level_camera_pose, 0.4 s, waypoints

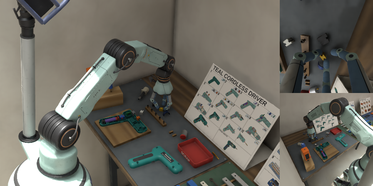R 110 1241 1569, -2 100 -6, 98 3 17, 29, tips 0 -22 147, 19 11 147, -20 11 146. Base. Camera 1263, 0 59 80, 100 0 0
R528810642498600494598503517029t500500500i500500500m500500500 B500500500

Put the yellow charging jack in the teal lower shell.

R528811642498600494598503517027t500503500m503498500
